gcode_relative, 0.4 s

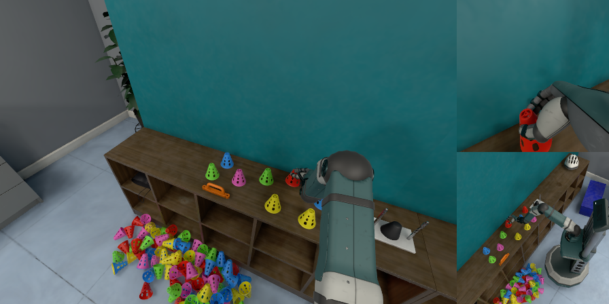R 753 -127 94, 72 40 -56, 48 -88 0, 31, tips 15 22 124, 21 66 125, 4 71 125. Base. Camera 25 177 834, 76 4 -65, 5 -100 0

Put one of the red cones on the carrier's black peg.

G91 G1 X-21.3 Y-31.0 Z81.1 A0.0 B-0.1 C-2.9 S15.6
M100 (thumb) -0.1 0.9 0.0
M100 (index) -0.9 -1.3 0.4
